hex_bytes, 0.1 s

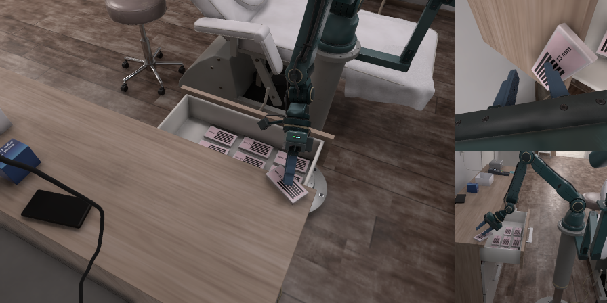R 152 666 438, -15 64 -76, 12 77 63, 42. Camera 851, 0 78 62, 100 0 0

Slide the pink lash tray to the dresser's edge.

8068077F37F38148079C0
